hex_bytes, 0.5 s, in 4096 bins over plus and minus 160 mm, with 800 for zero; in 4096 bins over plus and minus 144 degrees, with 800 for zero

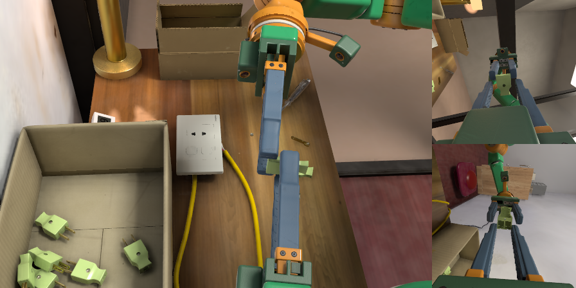R 57 410 344, -12 20 -97, -1 -98 -20, 25. L 74 414 321, 9 -19 98, 0 -98 -19, 40. Camera 642, 1 75 66, 100 -1 0

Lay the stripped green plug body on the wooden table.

7FC7BC7A98227F580CFF07F97F66A2800800800802
